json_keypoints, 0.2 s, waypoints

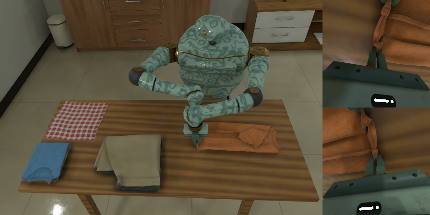R 490 -34 776, 7 12 -99, 10 -99 -11, 6. L 601 -22 775, -2 10 -99, -8 99 10, 5. Base. Camera 1404 37 1827, -68 -19 -70, -21 98 -7
{"right": {"points": [480.9, -48.1, 894.5, 488.6, -21.0, 777.1, 491.1, -46.7, 774.3]}, "left": {"points": [602.7, -34.8, 894.6, 599.8, -9.9, 776.5, 601.9, -35.0, 773.9]}, "base": [0.0, 0.0, 0.000]}

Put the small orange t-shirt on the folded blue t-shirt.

{"right": {"points": [480.4, -41.2, 916.7, 488.8, -17.2, 799.0, 490.7, -36.9, 796.8]}, "left": {"points": [603.6, -26.3, 915.6, 600.7, -4.1, 797.3, 602.4, -23.9, 795.2]}, "base": [0.2, 0.0, 0.000]}
